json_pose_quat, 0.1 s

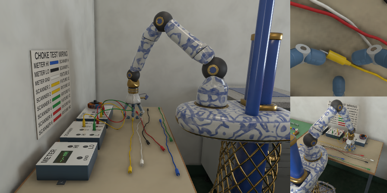R 437 -209 817, 0 1 -100, 0 100 1, 39, tips 0 -27 133, 24 14 133, -23 14 133. Base. Camera 413 1010 1210, -3 -98 -21, -100 3 3
{"arm": {"position": [0.437, -0.209, 0.817], "rotation": [0.002, 0.001, -1.000, -0.007], "gripper": 0.039, "thumb": [0.000, -0.027, 0.133], "index": [0.024, 0.014, 0.133], "middle": [-0.023, 0.014, 0.133]}, "base": [0.000, 0.000, 0.000]}

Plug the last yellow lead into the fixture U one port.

{"arm": {"position": [0.437, -0.209, 0.812], "middle": [-0.024, 0.014, 0.133]}}
